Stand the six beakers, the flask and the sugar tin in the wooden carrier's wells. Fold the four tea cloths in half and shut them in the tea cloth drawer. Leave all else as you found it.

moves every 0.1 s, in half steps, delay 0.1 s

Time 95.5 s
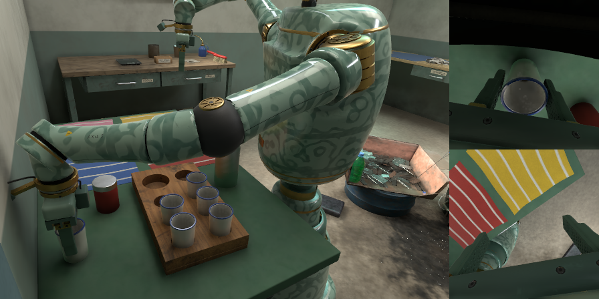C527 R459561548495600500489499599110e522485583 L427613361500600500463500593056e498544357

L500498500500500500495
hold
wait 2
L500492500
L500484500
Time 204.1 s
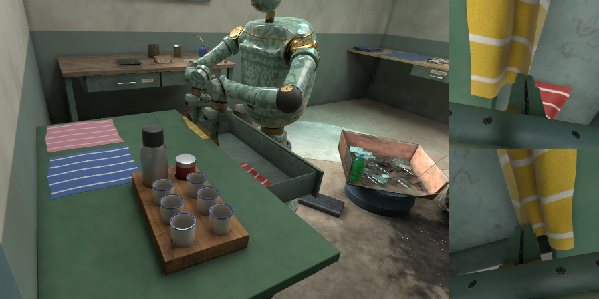C527 R472629570490599494414488451002e462587642 L496629528490599494587511549002e557569485

R521524513496500507500 L522524511496500507500
R521524513496500507500 L522526511496500507500
R523526514496500507500 L523526514496500507500
R522524511497500508500 L523524512496500507500
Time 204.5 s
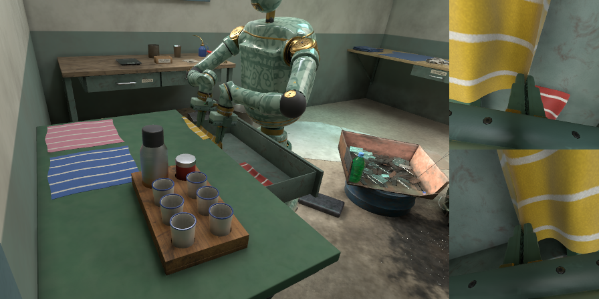C527 R476634572485598491414483451002e464591646 L500633530485599492586517548002e561573486

R522524511497500508500 L523524512495500509500
R522524511495500509500 L522524511495500509500
R521522513495500509500 L522522511496500507500
R521520513496500507500 L522520511496500507500
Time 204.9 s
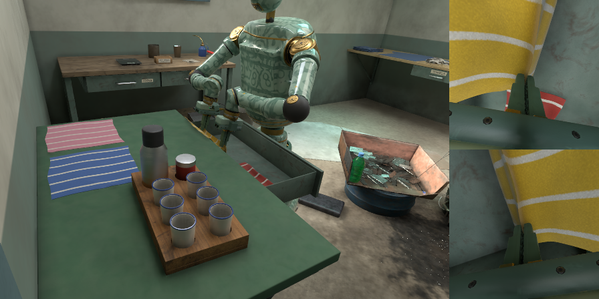C527 R481640575479597488416476452002e467595648 L505640533479597488585524548002e564577487

R520520511496500507500 L522520511495500509500
R520520511495500509500 L522520511495500509500
R519520513497500509500 L522520511496500507500
R521520513497500508500 L522520511496500507500
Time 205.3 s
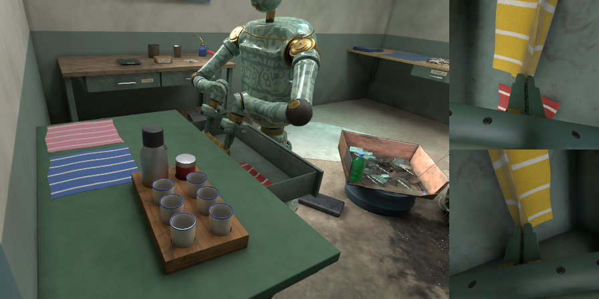C527 R485644577474595485417469453002e470598651 L509644535474595485583530547002e568581488

R521520513496502507500 L520518511495500509500
R520518511496502507500 L520518511495500509500
R520518511497500508500 L520518511496500507500
R520514511497500508500 L520516511498500506500
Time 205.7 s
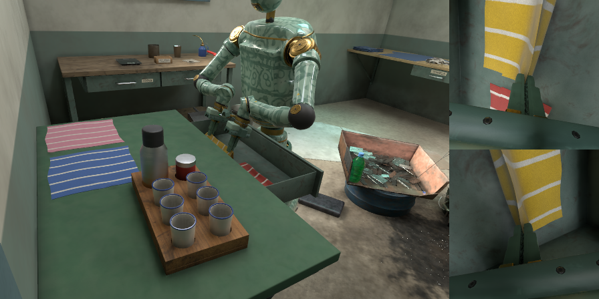C527 R489648580469593482419464454002e474601653 L513648538468593482581536546002e571585490

R520514511496500505500 L520514511498500506500
R518512510497500503500 L520512511
R518510510499500504500 L518510510497500503500
R516508509 L516508508
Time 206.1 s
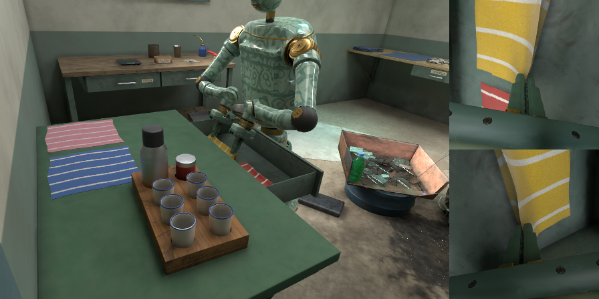C527 R493651581465592480420460455002e476604655 L516651540465592481580540545002e574588491

R512508508499500504500 L516508508
R508506507 L511506506499500502500
R507504504 L505504504
L504500501
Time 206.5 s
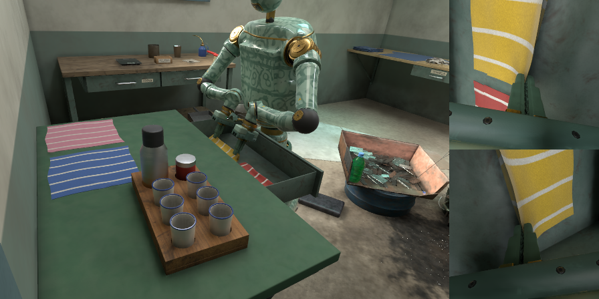C527 R496653583463591479421458455002e478605656 L520653541464591480579541545002e576589492

hold
hold
L500500500
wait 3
R501500503501500498500 L502500501501498498500
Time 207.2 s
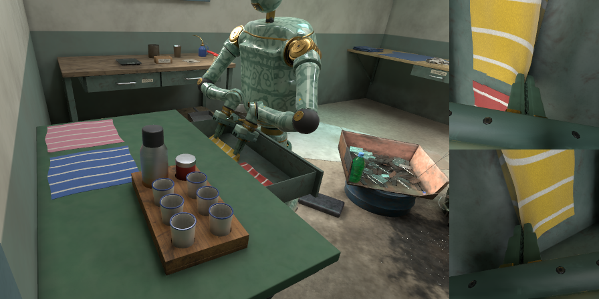C527 R496653583463591479421458455002e478605656 L520653542464591480579542544002e576589492

R505500504502500494500 L506502502501498496500
R509502505505500491500 L511504506505500491500
R512504508506500487500 L514504509506500487500
R516506509509500486500 L515504507507500485500
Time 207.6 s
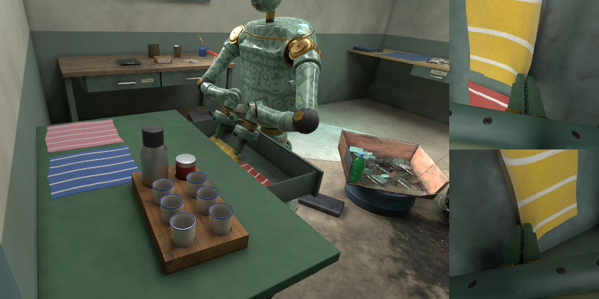C527 R497654584467592481420462454002e478605656 L521654542467592481580538546002e576589492

R516504509509500484500 L515504507507500485500
R513502506506500487500 L513504506506500487500
R507502504504500493500 L507502504504500493500
R503502503
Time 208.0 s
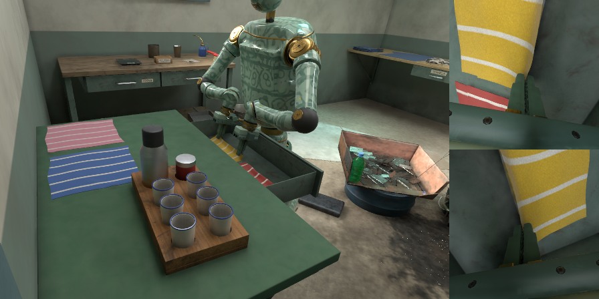C527 R500655586477596487416473453002e478605656 L524655544477596486584527547002e575589492

L502500501
hold
hold
R500498500500500500512 L500500500501500498512
hold
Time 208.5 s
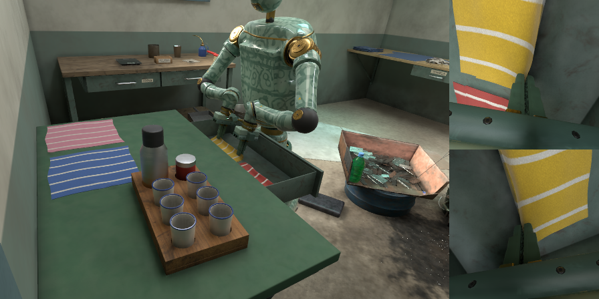C527 R501655586477597487416474452002e478605656 L524655544477596487584527548002e575589492

L500498500
hold
hold
hold
R502500501501500498500 L502500501501500498500
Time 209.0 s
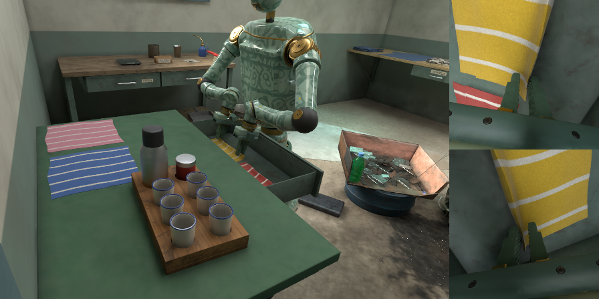C527 R501655586477597487416474452014e478605656 L524655544478597487584526548014e575589492

R505500504502500494500 L505500504501500496500
R509500505503500491500 L509500505504500493500
R515500507506500489500 L513498506506500487500
R516498508507500485500 L516498508509500486500
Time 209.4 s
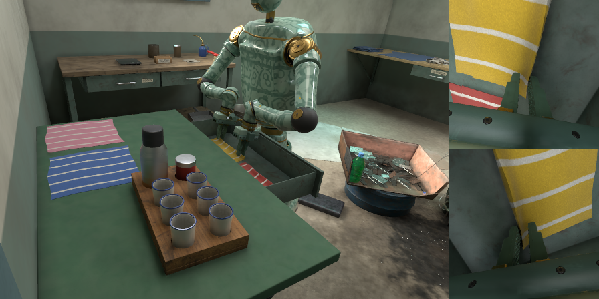C527 R502655587482598489415479452014e478605656 L526655545481598489585522548014e575588492

R516496508507500485500 L516496509509500486500
R512490508506500487500 L513490506506500487500
R509484505506498489500 L507482504506500489500
R505478504504498493500 L503476503505500491500
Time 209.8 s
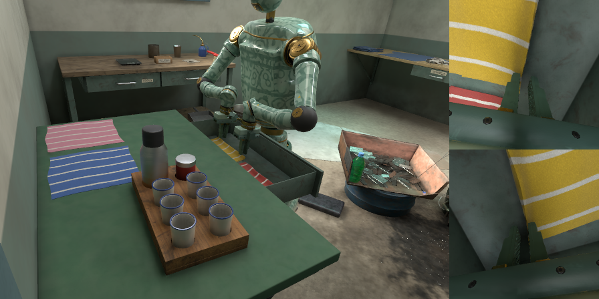C527 R505654588491599494413489451014e478605656 L528654546491599495586511549014e574587491

R502472501504500495500 L502470501
R498464499504500495500 L499464497502500494500
R493458496504500495500 L495458496503500492500
R489454494504500493500 L489452494504500493500
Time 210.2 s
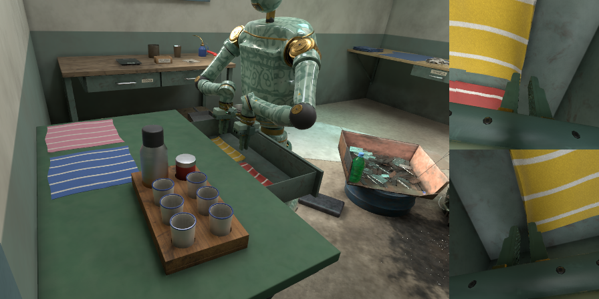C527 R505647588495600497413494450014e475603654 L528647546495600497587505549014e572584489

R485448493504500493500 L484446491504500493500
R477438488503500492500 L477440480502500494500
R468432483502500494500e461454477 L471434472502500494500
R456428479e459446476 L464428463
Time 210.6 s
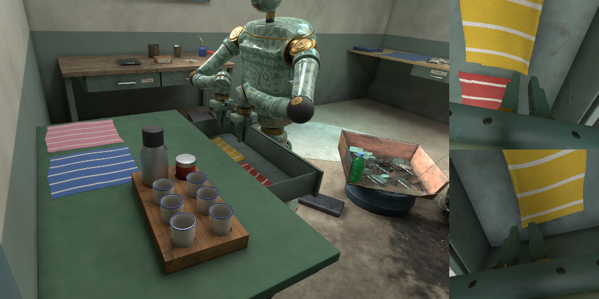C527 R501636586500600499413499451014e468596649 L525635543500600499587501549014e568577486

R449426475e458440475 L458426455
R444426473500504500500e459438478 L456428454500496500500
R449434475498506499500e468446483 L459438457501494503500
R467460485 L473462472
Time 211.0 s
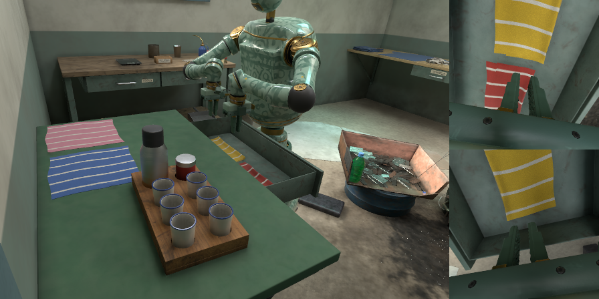C527 R490621581501600499412500452014e460584645 L516620534500600500586499551014e565566482

R489484494 L490486491
hold
hold
hold
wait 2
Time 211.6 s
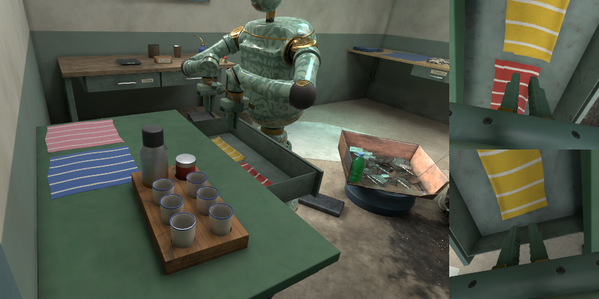C527 R487617579501600499412500453014e457580643 L514617532500600501586500552014e565563481

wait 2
R482486490497512501500 L485486487501488503500
R464472482495524503503 L469472473502476507503
R455468477491530503500 L461468464501468509500
R458472475491534503505e493488502 L463474467501466509508
